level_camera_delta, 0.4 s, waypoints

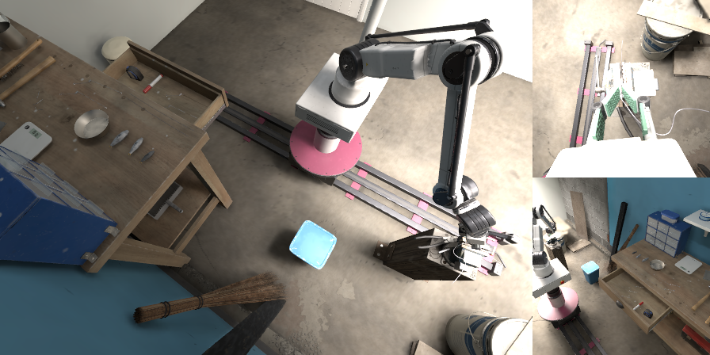R 759 1010 129, 54 82 -19, -32 0 -95, 5. Base. Camera 1689, -5 92 38, 100 5 0

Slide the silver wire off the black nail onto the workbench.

R489440503500500500501
